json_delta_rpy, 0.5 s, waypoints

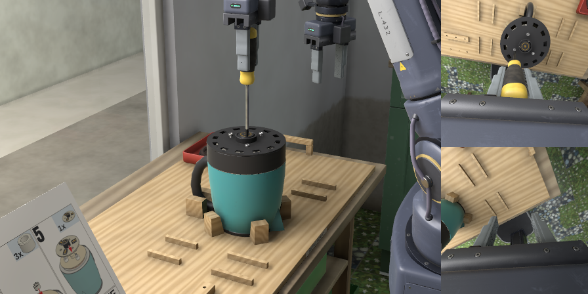R 427 -289 255, 0 1 -100, -42 -91 0, 56. L 470 20 354, 1 0 -100, 8 -100 0, 29. Base. Camera -36 1041 652, 45 -81 -38, -88 -48 -2

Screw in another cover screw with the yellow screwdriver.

{"right": {"position": {"x": 0.3, "y": -0.3, "z": -0.4}}, "left": {"position": {"x": 32.8, "y": -19.7, "z": 1.1}, "rotation": {"roll": -0.1, "pitch": 0.0, "yaw": 58.2}, "grip": 0.00}, "base": {"forward": 0.0, "left": 0.1, "turn_left": 0.0}}
